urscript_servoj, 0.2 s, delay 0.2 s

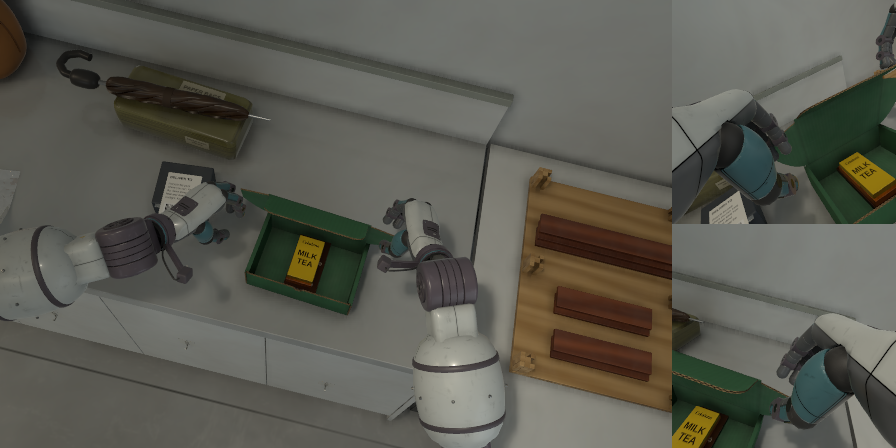R joints 34 40 -17 107 45 -65 32, 723 -246 237, 15 37 -92, 99 0 16, 30, tips 21 32 154, 29 83 155, 6 83 154. L joints 46 45 -53 121 19 -57 62, 652 62 211, 28 -30 -91, -93 15 -33, 30, tips 21 -33 153, 30 -83 155, 6 -83 155. Torso joints 560. Base. Camera 178 -191 1342, 43 4 -90, 29 -95 9
servoj([0.5888, 0.6934, -0.3020, 1.8748, 0.7827, -1.1344, 0.5654]) # right
rq_move(190) # right
set_thumb([0.021, 0.032, 0.154]) # right
set_index([0.029, 0.083, 0.155]) # right
set_middle([0.006, 0.083, 0.154]) # right
servoj([0.7998, 0.7831, -0.9322, 2.1050, 0.3249, -0.9896, 1.0734]) # left
rq_move(191) # left
set_thumb([0.021, -0.033, 0.153]) # left
set_index([0.030, -0.083, 0.155]) # left
set_middle([0.006, -0.083, 0.155]) # left
set_torso([0.560])
set_base([0.000, 0.000, 0.0000])

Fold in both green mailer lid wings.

servoj([0.5890, 0.6933, -0.3025, 1.8714, 0.7839, -1.1338, 0.5638]) # right
servoj([0.9413, 0.7045, -0.8985, 1.9515, 0.5594, -1.0956, 1.0890]) # left
rq_move(190) # left
set_thumb([0.021, -0.032, 0.153]) # left
set_middle([0.006, -0.083, 0.154]) # left
set_base([0.000, 0.000, 0.0001])
